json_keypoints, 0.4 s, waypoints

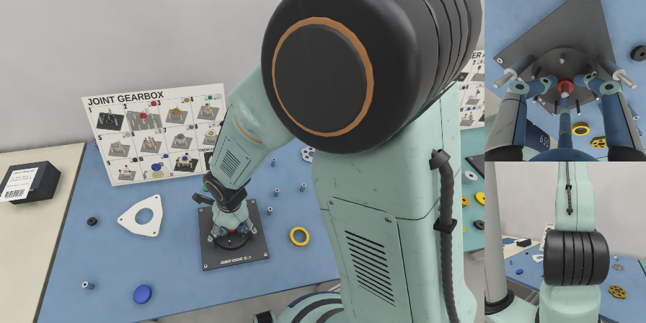R 298 181 51, 0 0 -100, 51 -86 0, 32, tips 0 -23 146, 21 12 147, -21 12 147. Base. Camera 43 197 700, 59 -11 -80, -18 -98 0
{"arm": {"points": [298.0, 181.2, 171.2, 284.8, 203.5, 51.2, 311.1, 158.9, 51.2], "thumb": [0.0, -23.0, 146.5], "index": [21.2, 12.0, 146.9], "middle": [-21.1, 12.0, 146.6]}, "base": [0.0, 0.0, 0.000]}

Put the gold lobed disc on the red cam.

{"arm": {"points": [297.9, 180.7, 185.3, 284.4, 203.6, 65.3, 311.4, 157.9, 65.2], "thumb": [0.0, -24.3, 146.5], "index": [21.8, 12.1, 146.9], "middle": [-21.8, 12.3, 146.6]}, "base": [0.0, -0.1, 0.000]}
